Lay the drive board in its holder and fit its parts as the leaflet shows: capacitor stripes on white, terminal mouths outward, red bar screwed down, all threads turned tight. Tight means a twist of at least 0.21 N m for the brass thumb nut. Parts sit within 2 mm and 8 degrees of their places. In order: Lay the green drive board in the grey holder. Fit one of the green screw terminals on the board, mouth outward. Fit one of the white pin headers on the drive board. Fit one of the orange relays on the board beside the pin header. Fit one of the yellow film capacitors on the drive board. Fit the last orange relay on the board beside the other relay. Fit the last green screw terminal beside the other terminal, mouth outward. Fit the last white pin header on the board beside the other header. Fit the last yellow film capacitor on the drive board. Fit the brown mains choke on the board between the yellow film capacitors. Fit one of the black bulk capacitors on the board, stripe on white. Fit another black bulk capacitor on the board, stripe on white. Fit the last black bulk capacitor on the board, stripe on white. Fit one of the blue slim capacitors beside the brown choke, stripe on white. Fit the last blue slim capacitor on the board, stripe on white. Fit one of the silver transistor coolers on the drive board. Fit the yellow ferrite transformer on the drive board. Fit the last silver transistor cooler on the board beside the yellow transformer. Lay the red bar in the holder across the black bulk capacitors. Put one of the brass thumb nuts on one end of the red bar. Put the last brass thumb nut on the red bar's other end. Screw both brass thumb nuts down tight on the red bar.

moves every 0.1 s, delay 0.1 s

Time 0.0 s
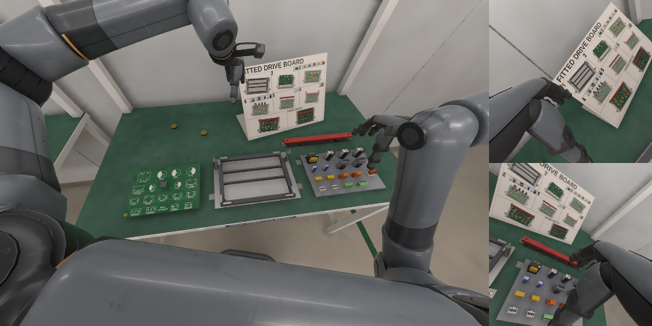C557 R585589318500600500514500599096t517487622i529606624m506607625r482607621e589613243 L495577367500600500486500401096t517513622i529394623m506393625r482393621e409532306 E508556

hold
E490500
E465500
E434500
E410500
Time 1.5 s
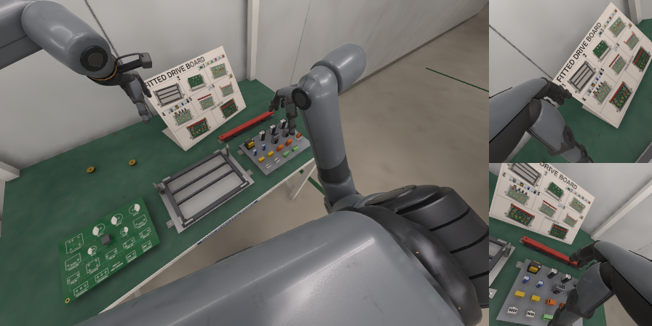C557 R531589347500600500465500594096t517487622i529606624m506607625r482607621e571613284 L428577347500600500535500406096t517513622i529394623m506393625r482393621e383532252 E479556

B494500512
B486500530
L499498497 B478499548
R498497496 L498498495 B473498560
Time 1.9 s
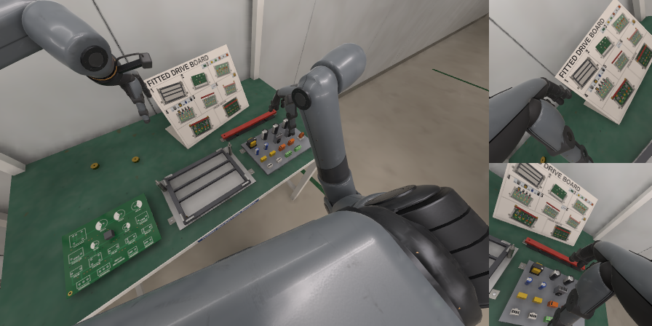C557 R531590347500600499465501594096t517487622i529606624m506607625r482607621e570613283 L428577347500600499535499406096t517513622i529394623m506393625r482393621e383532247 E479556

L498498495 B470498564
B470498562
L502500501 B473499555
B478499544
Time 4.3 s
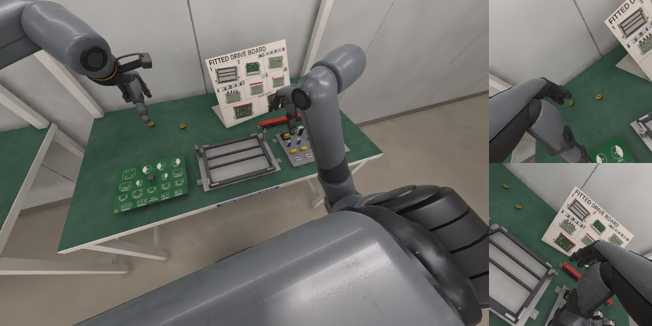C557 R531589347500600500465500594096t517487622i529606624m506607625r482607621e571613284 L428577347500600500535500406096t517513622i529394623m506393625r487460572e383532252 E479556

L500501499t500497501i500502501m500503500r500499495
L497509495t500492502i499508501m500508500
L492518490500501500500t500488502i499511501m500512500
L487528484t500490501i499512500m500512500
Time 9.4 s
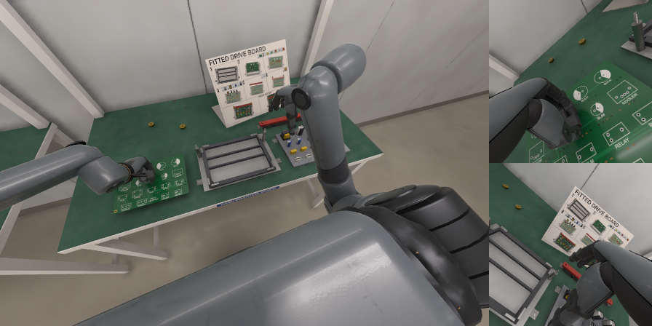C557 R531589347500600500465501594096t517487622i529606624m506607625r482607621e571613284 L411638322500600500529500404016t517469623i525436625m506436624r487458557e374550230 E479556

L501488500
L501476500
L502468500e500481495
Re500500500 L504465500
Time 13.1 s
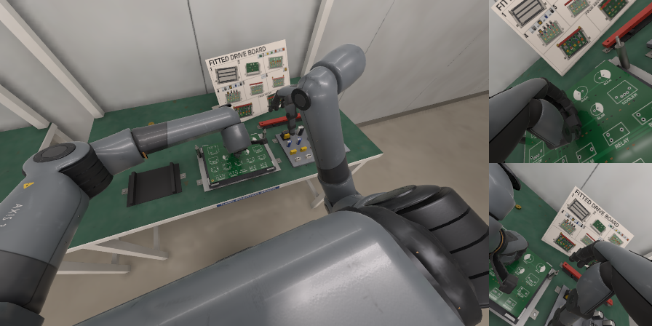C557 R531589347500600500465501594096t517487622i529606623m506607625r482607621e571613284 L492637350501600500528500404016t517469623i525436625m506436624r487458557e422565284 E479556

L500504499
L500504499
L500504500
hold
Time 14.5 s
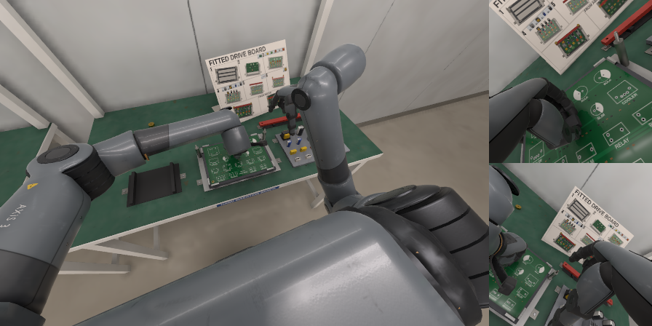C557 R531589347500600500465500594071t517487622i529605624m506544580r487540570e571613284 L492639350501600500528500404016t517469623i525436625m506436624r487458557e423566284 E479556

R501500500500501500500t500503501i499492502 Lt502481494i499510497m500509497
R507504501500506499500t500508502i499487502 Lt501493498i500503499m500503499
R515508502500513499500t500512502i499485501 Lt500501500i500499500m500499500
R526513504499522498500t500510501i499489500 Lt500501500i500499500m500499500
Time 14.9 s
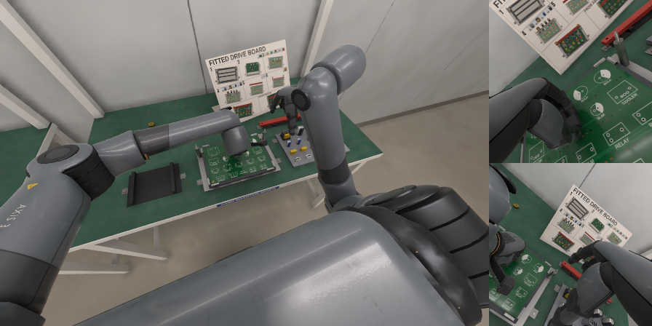C557 R534591348501600500471501596060t517492623i528595625m506544575r487540567e573614282 L492639350501600500528500404018t517470623i525436625m506436625r487458557e423566284 E479556

R535517505499529497500t500511500i499490500 Lt500501500i500498500m500498500
R540520506499533496500t500509500i499489500 Lt500502500i500498500m500498500
R542521506498535496500t500510500i499489500e520497488 L500497500t500506500i501495500m500495500r500501501
R542521506498535496500t500510500i499489500e545481492 L500487500t500507500i501494500m500494500r500501505
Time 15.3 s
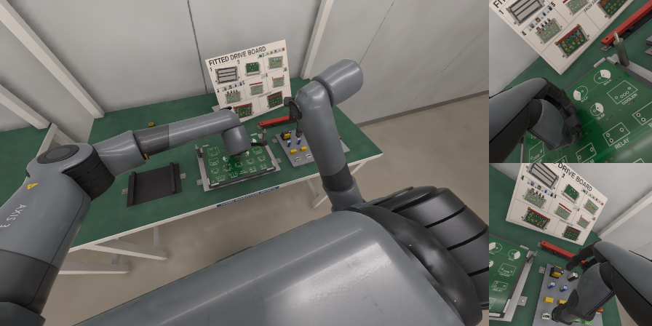C557 R549598350504600496516503599040t517506624i527580625m506544575r487540567e579614276 L492639350501600500528500404023t517473624i525433625m506433625r487458557e423566284 E479556

R542521507499535496500t500509500i500494500e566460496 L498475499r500501505
R543521507499536496500t500508500i500495500e568444501 L490467496i500498500r500501506
R543521506499536496500t500508500e557438505 L480466492r500501505
R541520506499535496500t500500499i500495499e541439509 L465474487
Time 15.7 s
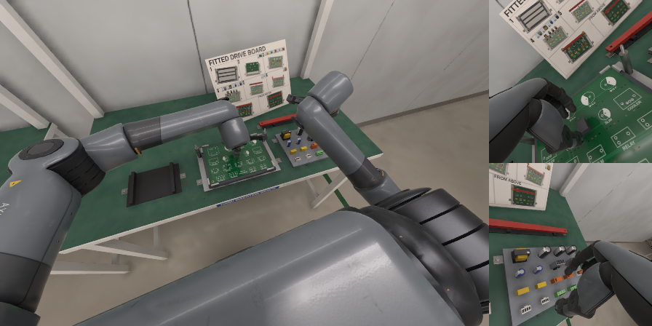C557 R568608352507599491565503576025t517517624i526571625m506544575r487540567e605592275 L489627349500600500528500404034t517479624i526428625m506428625r487459564e415559283 E479556

R541520507499535496500t501511498i499487497m500500498r500500498e527446512 L454483484r500500502
R540521507499536497500t500503500i500501500m500500501r500500499e515454515 L450489482
R538522506499535497500t500508499i500497499m500500499r500500499e507465516 L450491481499499500500
R531526505500527497500t499498500i501507501m500500501r500500501e502476514 L450491482
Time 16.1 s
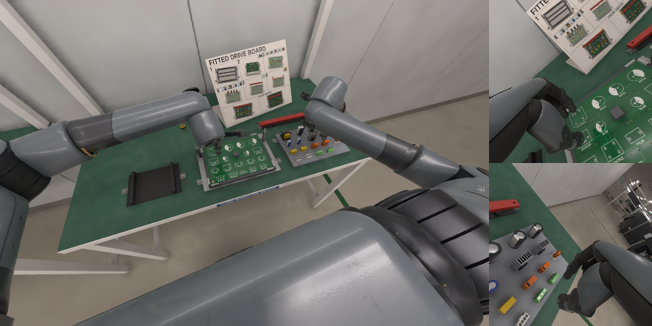C557 R587618355506599485595499531015t518524623i525566624m506544574r487540566e614572281 L470620342501600500528500404034t517479624i526428625m506428625r487460566e397554272 E479556

R522529503500518498500t499498500e499488510 L449491482
R513526501500509499500e499493506 L449491481
R505520500e500493504 L450492481
R500511500e500495503 L450491481
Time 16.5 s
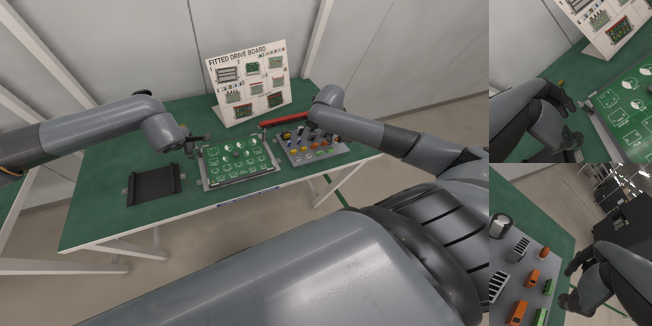C557 R595629356505598483600496508018t517522623i526570625m506544575r487540567e613567285 L447616334501600500529500404034t517479624i526428625m506428625r487460566e382548254 E479556

L449491482500499501500
L449491482
R500500500 L450491481
L451491482
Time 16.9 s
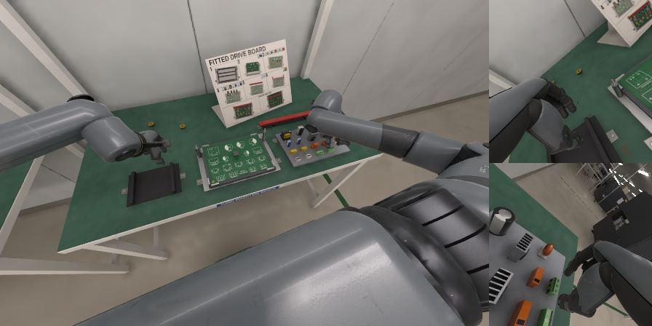C557 R595631356505599483600496508018t517522623i526570625m506544575r487540567e614567285 L425612326500600500529500404034t517479624i526428625m506428625r487460566e375541233 E479556

L453492483
L462493486
L475495491
L488497496
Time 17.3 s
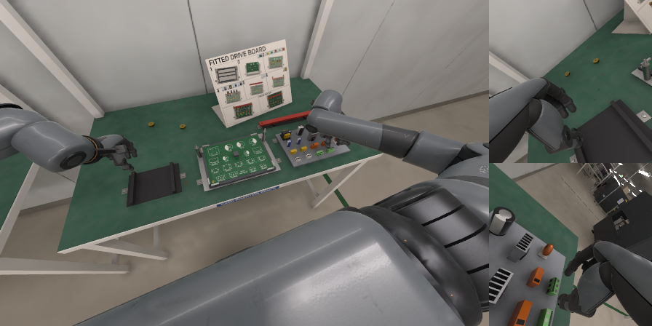C557 R595631356505599484600496509018t517522623i526570625m506544575r487540567e614567285 L407608319500600500529500404034t517479624i526428625m506428625r487460566e374536219 E479556

hold
hold
L500500500
hold
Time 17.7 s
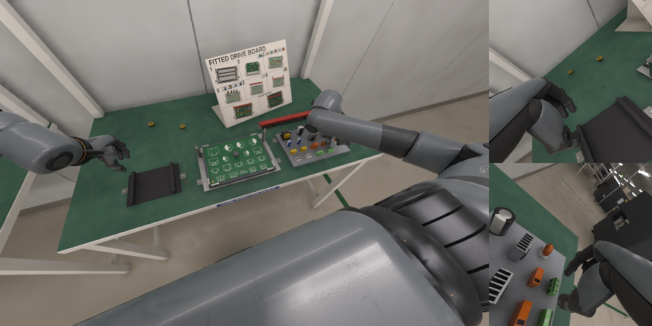C557 R595631356505599484600496509018t517522623i526570625m506544575r487540567e613567285 L405608319500600500529500404034t517479624i526428625m506428625r487460566e374535218 E479556

hold
L500501500
hold
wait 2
R501506501e499496504
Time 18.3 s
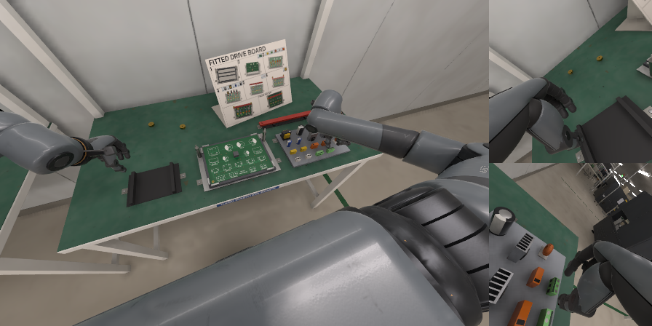C557 R595631356505599484600496509018t517522623i526570625m506544575r487540567e614567285 L405608319500600500529500404034t517479624i526428625m506428625r487460566e374536218 E479556

R502512502500499499500e499494505
R503514502e498499504
R502514501
R501512500
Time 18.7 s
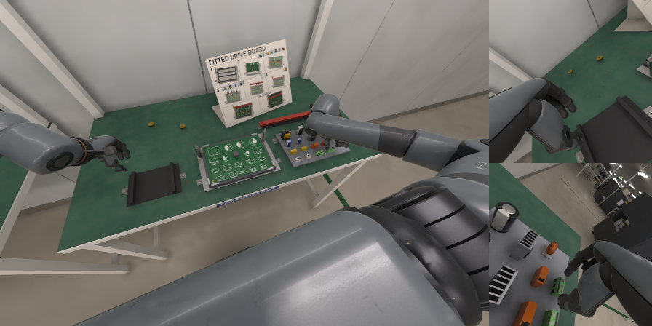C557 R596636357506598483599495510018t517522623i526570625m506544575r487540567e613566286 L405608319500600500529500404034t517479624i526428625m506428625r487460566e374536218 E479556

R500510500500500500500
R500506500
R500502500
R500500499
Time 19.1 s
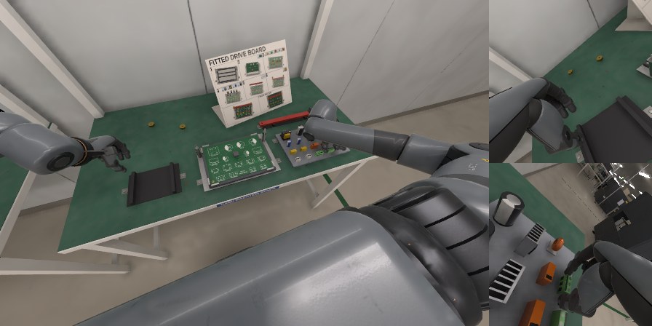C557 R596640357506598483599496510018t517522623i526570625m506544575r487540567e612568287 L405608319500600500529500404034t517479624i526428625m506428625r487460566e374536218 E479556

Rt500503500i500498500
Rt500505500i499496500
hold
Rt500499500i500498500
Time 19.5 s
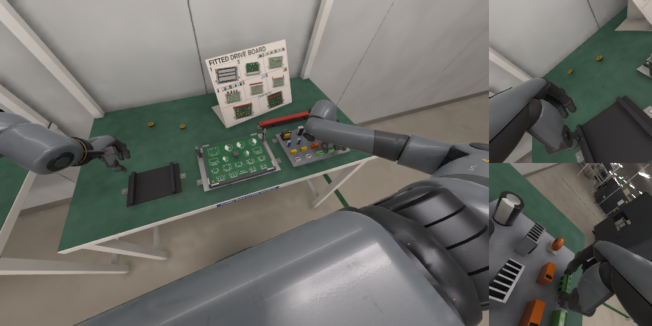C557 R596640357506598483599496510015t516525623i525568625m506544575r487540567e612568287 L405608319500600500529500404034t517479624i526428625m506428625r487460566e374536218 E479556

Rt501511498i499489497m500500499r500500499
Rt503523493i498478492m500500497r500500497
Rt504533488i497470487
Rm500500497r500500497
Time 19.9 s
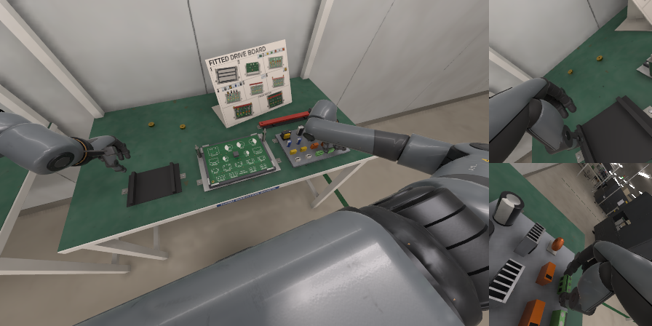C557 R596640357506598483599496510012t515527623i525566624m506544573r487540565e612568287 L405608319500600500529500404034t517479624i526428625m506428625r487460566e374536218 E479556

Rt506532488i497469486m500500497r500500497
Rt507530489i497470487m500500497r500500497
Rt507529490i497472488m500500497r500500497
Rt507527490i498474489m500500497r500500497
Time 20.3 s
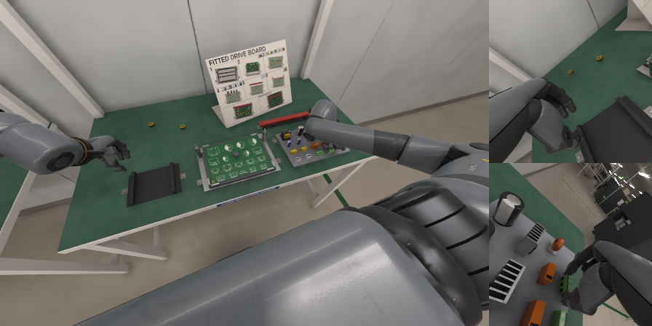C557 R596640357506598483599496509011t514528623i525566624m506544569r487540561e612568287 L405608319500600500529500404034t517479624i526428625m506428625r487460566e374536218 E479556

Rt507525492i498476491m500500497
Rt506523493i498478492m500500497r500501498
R501500499t506521493i498479492m500500497
Rt506520494i498480493m500501498r500501499
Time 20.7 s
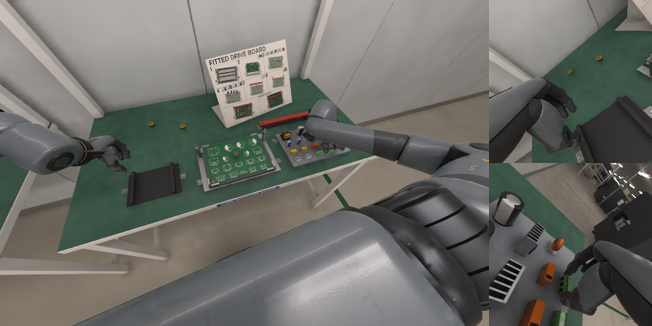C557 R596640357506598483599496510011t515527623i525566625m506544565r487541558e612568287 L405608319500600500529500404034t517479624i526428625m506428625r487460566e374536218 E479556

Rt506519494r500501499
Rt505520494m500501499r500501499
Rr500501499
R499493500t505522493i498478492
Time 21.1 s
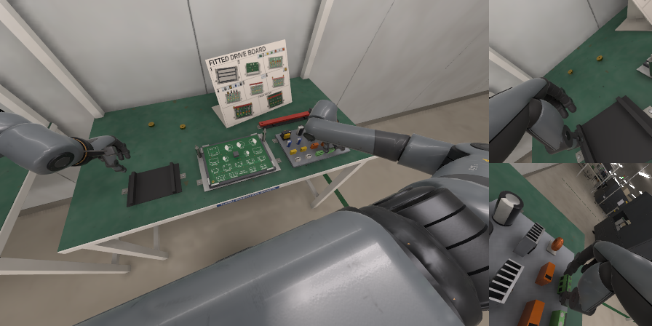C557 R596640356506598483599496510012t516527623i525566625m506545563r487542557e612568286 L405608319500600500529500404034t517479624i526428625m506428625r487460566e374536218 E479556

R498482499
R492475497500495500500
R482475495500485500500t505523493
R471481491500475500500
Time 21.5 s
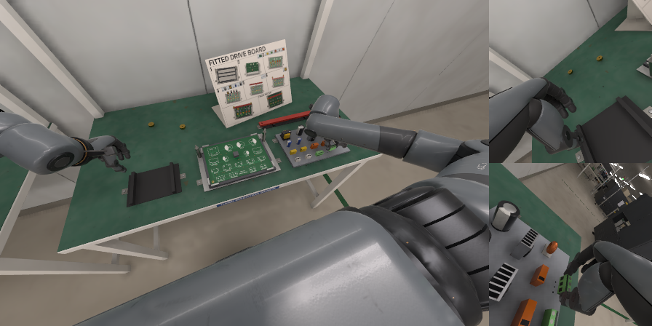C557 R594632356507598484599496516012t516527623i525566625m506545563r486543556e614562285 L405608319500600500529500404034t517479624i526428625m506428625r487460566e374536218 E479556

R462490489500468500500
R457497487500464500500e504481496
R455500487500462500500e502485498
R454500487500462500500e501488499
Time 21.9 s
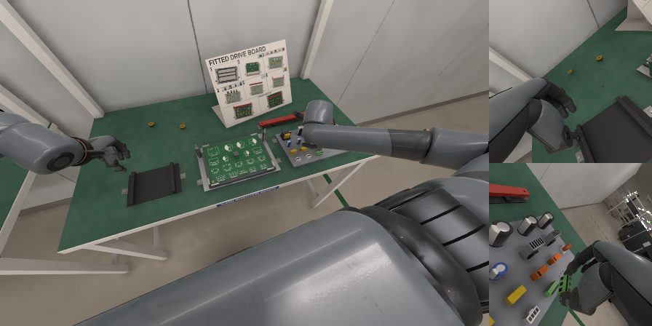C557 R577628351515598489579495562012t516527623i525566625m506545563r486543556e616554283 L405608319500600500529500404034t517479624i526428625m506428625r487460566e374535218 E479556

R454501486500462500500
R455501487500462500500
R455500487500462501500
R454500487500462501500
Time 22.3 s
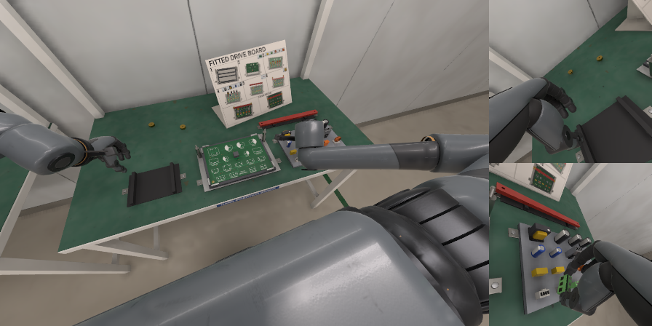C557 R557629346519598499531495595012t516527623i525566625m506545563r486543556e617552283 L405609319500600500529500404034t517479624i526428625m506428625r487460566e374536218 E479556

R454501486500461501500e504521488
R456501487500463501500e504555473
R462500489501467501500e497578460
R465499490501469501500e483587454
